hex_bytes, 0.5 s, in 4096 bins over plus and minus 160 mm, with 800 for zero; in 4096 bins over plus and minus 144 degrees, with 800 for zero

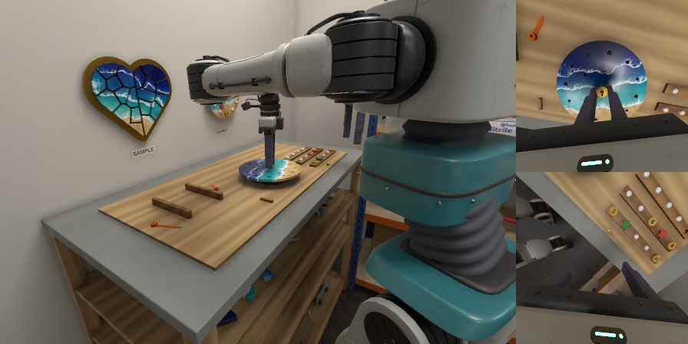R 350 213 933, -1 100 0, -2 0 100, 99. L 36 275 830, 0 100 0, 24 0 97, 25. Base. Camera 334, -1 35 94, 100 2 0

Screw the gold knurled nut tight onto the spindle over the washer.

8008008008008008003A08008008008017FFA75D4B800800800
